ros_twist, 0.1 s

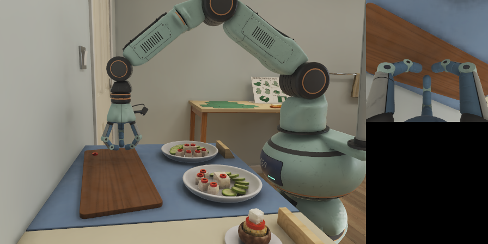R 577 -21 55, 0 0 -100, -9 100 0, 22, tips 0 -19 132, 17 9 133, -16 9 133. Base. Camera 525 780 309, -17 -96 -20, -98 17 3

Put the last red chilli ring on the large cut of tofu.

twist: {linear: {x: 0.182, y: -0.139, z: 0.006}, angular: {x: 0.00, y: -0.01, z: 0.31}}
gripper: {position: 0.022}
thumb: {thumb_x: 0.000, thumb_y: 0.000, thumb_z: 0.000}
index: {index_x: 0.000, index_y: 0.000, index_z: 0.000}
middle: {middle_x: 0.000, middle_y: 0.000, middle_z: 0.000}
cmd_vel: {linear: {x: 0.000, y: 0.000}, angular: {z: 0.00}}
